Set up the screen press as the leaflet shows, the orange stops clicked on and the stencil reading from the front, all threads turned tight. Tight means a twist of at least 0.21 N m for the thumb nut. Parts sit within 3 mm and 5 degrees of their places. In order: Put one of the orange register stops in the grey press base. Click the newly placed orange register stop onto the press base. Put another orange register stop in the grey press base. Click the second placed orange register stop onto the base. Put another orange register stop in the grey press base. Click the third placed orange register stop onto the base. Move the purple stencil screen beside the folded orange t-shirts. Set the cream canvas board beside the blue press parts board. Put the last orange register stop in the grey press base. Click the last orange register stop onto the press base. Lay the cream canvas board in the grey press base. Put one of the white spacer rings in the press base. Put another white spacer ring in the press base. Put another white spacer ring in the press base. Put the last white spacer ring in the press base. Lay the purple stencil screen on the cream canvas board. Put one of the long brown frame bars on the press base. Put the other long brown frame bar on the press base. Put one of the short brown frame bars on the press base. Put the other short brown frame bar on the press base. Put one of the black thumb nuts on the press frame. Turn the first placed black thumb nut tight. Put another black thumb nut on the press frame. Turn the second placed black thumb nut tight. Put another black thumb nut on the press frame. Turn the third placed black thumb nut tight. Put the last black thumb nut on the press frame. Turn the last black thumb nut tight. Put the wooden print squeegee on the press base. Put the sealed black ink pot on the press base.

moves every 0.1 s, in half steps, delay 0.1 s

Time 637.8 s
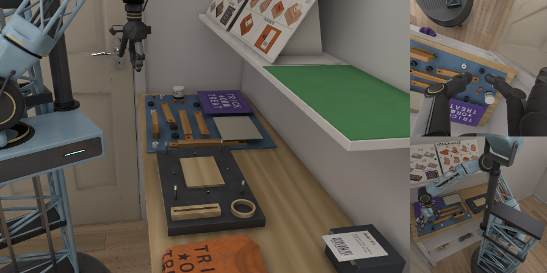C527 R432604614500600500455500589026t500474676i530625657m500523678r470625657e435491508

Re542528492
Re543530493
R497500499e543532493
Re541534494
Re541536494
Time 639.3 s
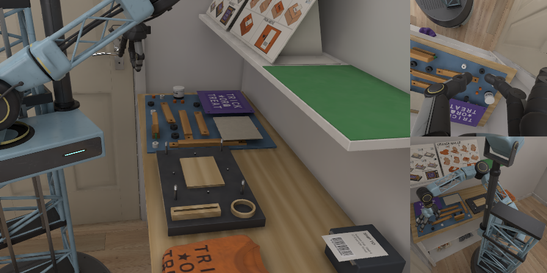C527 R431604614501600500455500589026t500474676i530625657m500523678r470625657e467523505

Re530558508
Re527560510
Re523560512
Re522562513
Re520562514
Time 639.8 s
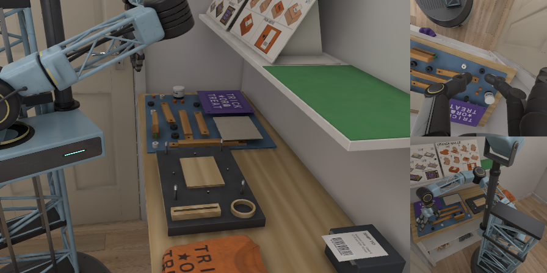C527 R432604614500600500455500589026t500474676i530625657m500523678r470625657e475538507

Re518564515
Re515564517
Re511564519
Re508562518
Re507566519
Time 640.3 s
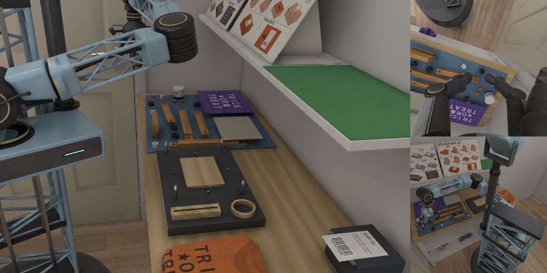C527 R432604614500600500455500589026t500474676i530625657m500523678r470625657e480556511

Re503564521
Re500562523
Re498548520
hold
hold
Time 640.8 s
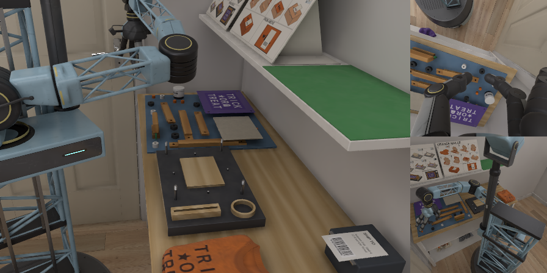C527 R432604614500600500455500589026t500474676i530625657m500523678r470625657e481572516

hold
R500506504500492500500e499484498
R503512512500482500500e496466498
R507518524500468500500e493452497
R511528531500454500500e489448502
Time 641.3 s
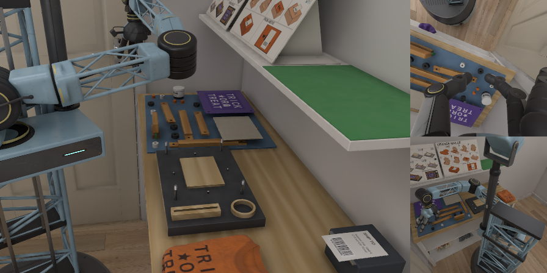C527 R432606616501600500447501585026t500474676i530625657m500523678r470625657e480569516

R515536540501442502500e488470512
R516540546501434502500e488504523
R518546550503430501500e489528532
R516548551502428499500e486536536
R516546551502426499500e485534534
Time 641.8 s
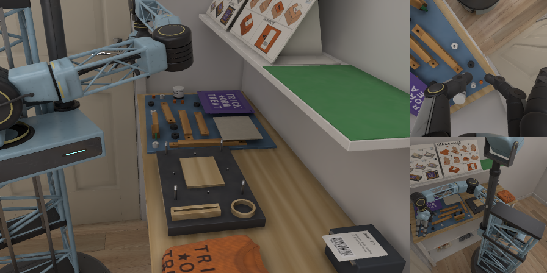C527 R436617628500600499409500541026t500474676i530625657m500523678r470625657e477565521

R516544551502428499500e484534535
R517544548502430499500e483530534
R515544549502430499500e482528532
R517544548502430499500e480526533
R516542546502432499500e478522534
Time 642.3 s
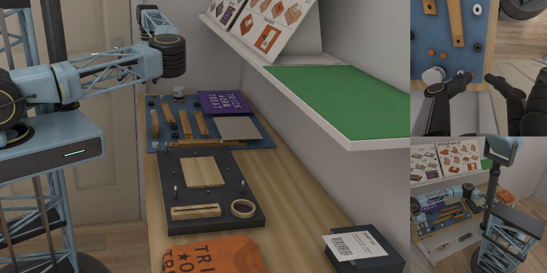C527 R441629642500600499403500476026t500474676i530625657m500523678r470625657e472574531

R512538539502442499500e481522530
R510532533502452499500e484518524
R507526524502466499500e489518516
R505522513502480499500e495514508
R501514506502490499500
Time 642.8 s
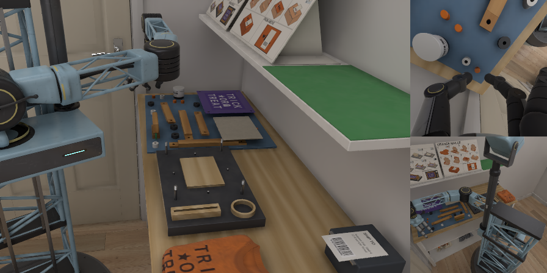C527 R444638651501600499423500436026t500474676i530625657m500523678r470625657e467580538

R498510501
hold
hold
hold
hold
R500508500
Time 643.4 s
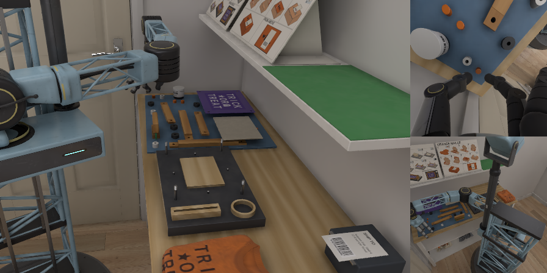C527 R444640652501600500425501434026t500474676i530625657m500523678r470625657e467581539

R501516502503500501500
R501528502
R500534500
R499528498e502518499
R500518500e501518502
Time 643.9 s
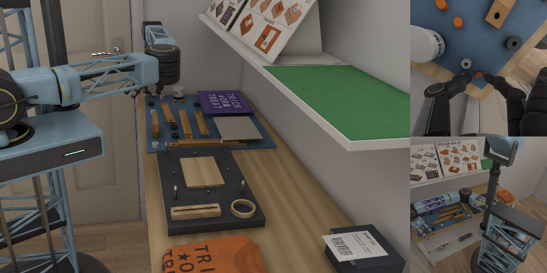C527 R444646652501600501425501434026t500474676i530625657m500523678r470625657e467583538

R500510500
R498506501
hold
Rt500501500m500498500
Rt500504500m500495500
hold
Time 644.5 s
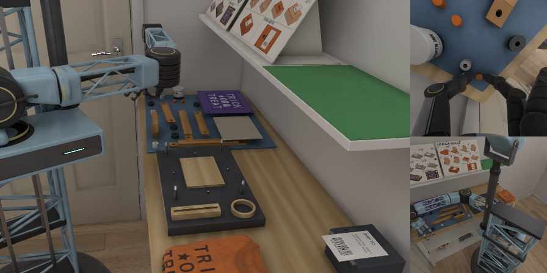C527 R444648652501600501425501434025t500474675i530625657m500523678r470625657e467586538

Rt500504500m500495500
R499502498t500504500m500495500
Rt500504500m500495500
Rt500504500m500495500
Rt500504500m500495500
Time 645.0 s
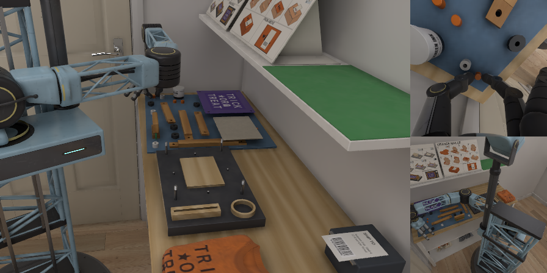C527 R444648652501600501425501434014t500479676i530625657m500516678r470625657e467586538

Rt500501500i500499501m500497499r500499501
Rt500503498i500496504m500494497r500496504
Ri500492506r500492506
Rt500505498i500491507m500492497r500491507
Rt500505499i500492506m500493498r500492506
Ri500492506r500492506
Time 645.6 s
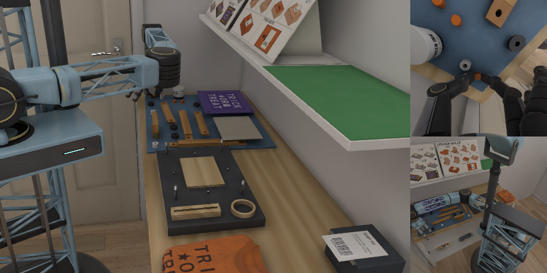C527 R444648652501600501425501434011t500479675i530617663m500514677r470617663e467586538

Ri500492505r500492505
R500500500i500492505r500492505
R502488499
R503474493500502500500i500495503r500495503
R511460468500506500500e522482471
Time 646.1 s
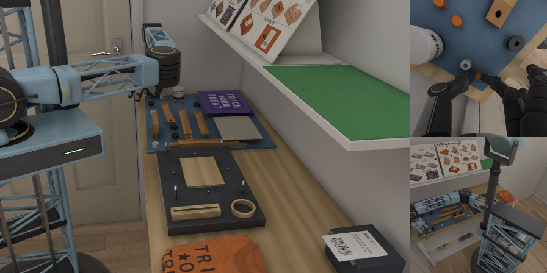C527 R444647652501600501425501434011t500480676i530606670m500514678r470606670e467585538

R523460437500510500500e540484446
R534468405500514500500e556488418
R541478385498518501500e563496398
R544478374498520501500e562492384
R545482373498520501500e557494380
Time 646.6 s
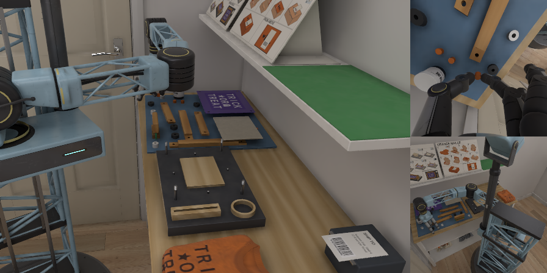C527 R453638630502600501417502444011t500480676i530604672m500514678r470604672e479581521

R545488373498520501500e549496378
R545486373497520502500e541498378
R544488371497520502500e532500378
R545484373498520501500e527494373
R543486372498520501500e519498372
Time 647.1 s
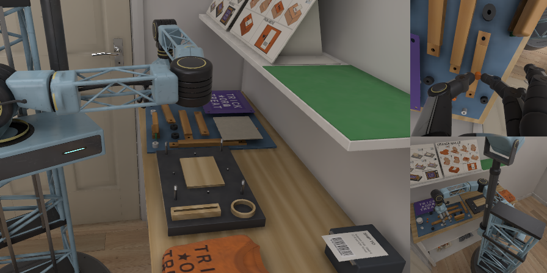C527 R465635596502600501408502460011t500480676i530604672m500514678r470604672e492580487

R544482374497520502500e512492372
R544486374497520502500e505498371
R545486373498520501500e498500371
R545486373498520501500e491496371
R545486373498520501500e483496373
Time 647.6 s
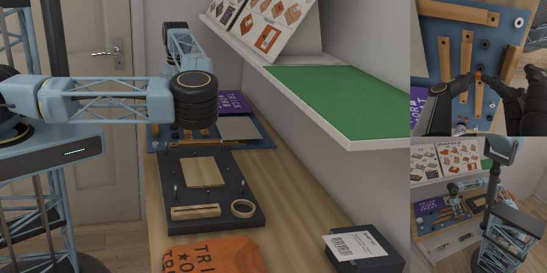C527 R477631562502600501403502478011t500480676i530604672m500514678r470604672e495580452

R545486373497520502500e477500374
R544484374497520502500e470496378
R544484374498520501500e462494381
R544488374497518499500e456490382
R542500382497518499500e449462386
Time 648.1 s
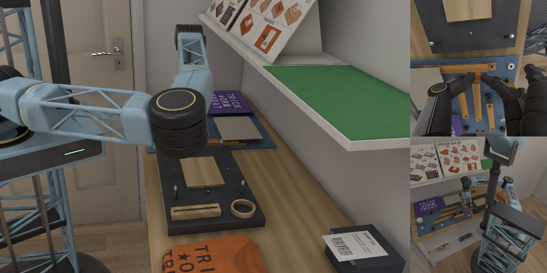C527 R490628529501600500400501496011t500480676i530604672m500514678r470604672e488580418

R536520397498516501500
R525542432498512501500
R513558467e486530473
R505552492e498532492
R499534498
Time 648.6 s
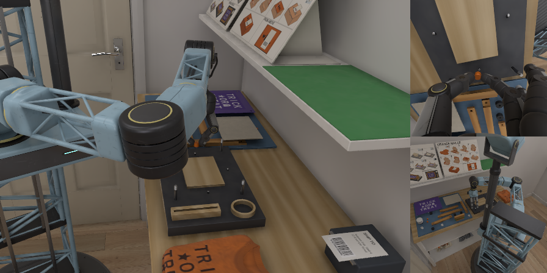C527 R497637510501600499400501506011t500480676i530604672m500514678r470604672e478578396

R498518501
R498510501
hold
R500502500
hold
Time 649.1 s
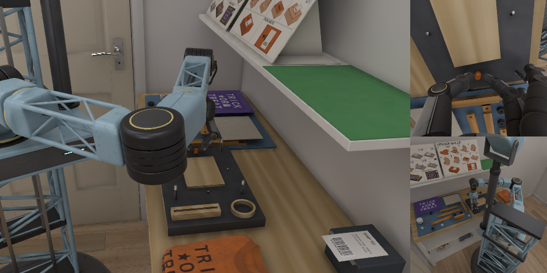C527 R497641509501600499400501506011t500480676i530604672m500514678r470604672e478581396

hold
hold
R496498500
R493500500
R495502499
R499506498
